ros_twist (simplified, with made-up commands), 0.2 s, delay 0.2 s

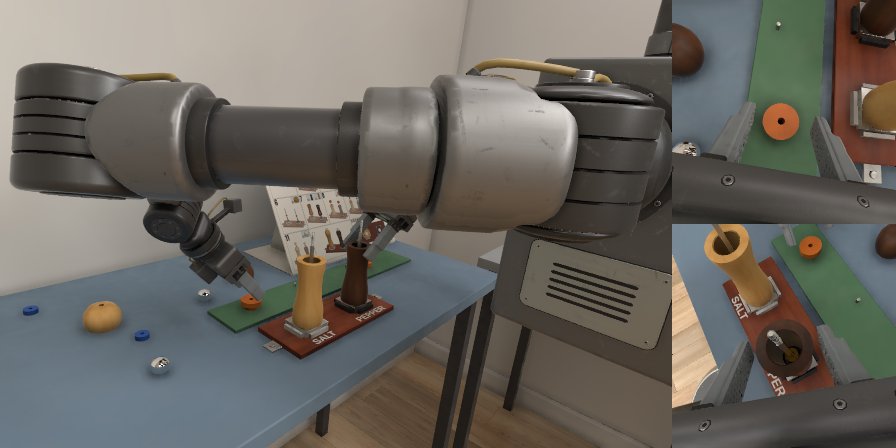R 448 23 132, 18 62 -76, 96 -28 0, 63. L 564 195 53, -3 -64 -77, -100 5 1, 55. Camera -19 605 392, 65 -71 -28, -72 -69 9

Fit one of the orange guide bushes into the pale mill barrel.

right_twist: {linear: {x: 0.000, y: 0.000, z: 0.000}, angular: {x: 0.00, y: 0.00, z: 0.00}}
right_gripper: {position: 0.063}
left_twist: {linear: {x: 0.001, y: -0.007, z: -0.028}, angular: {x: 0.00, y: 0.00, z: 0.00}}
left_gripper: {position: 0.055}
